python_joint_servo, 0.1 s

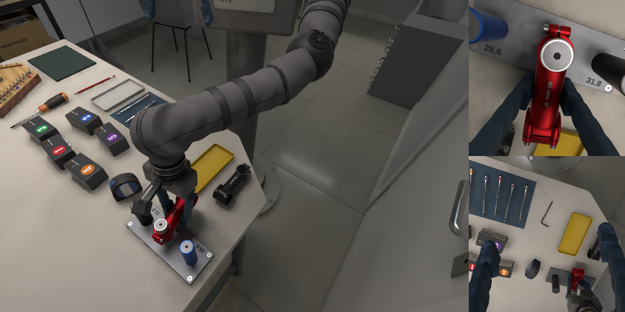R joints 111 38 -76 129 -103 124 -128, 319 -117 354, 0 0 -100, 0 100 0, 124. L joints 74 -4 -78 45 -144 99 1, 660 -56 54, 11 -3 -99, -31 -95 0, 26. Camera 892 115 586, -63 -11 -77, -18 98 1
right.servo_j([1.929, 0.665, -1.319, 2.251, -1.801, 2.164, -2.225])
right.gripper.move(0.124)
left.servo_j([1.297, -0.079, -1.367, 0.794, -2.515, 1.725, 0.011])
left.gripper.move(0.026)

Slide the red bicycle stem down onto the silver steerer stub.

left.servo_j([1.289, -0.084, -1.371, 0.780, -2.510, 1.710, 0.011])
left.gripper.move(0.000)
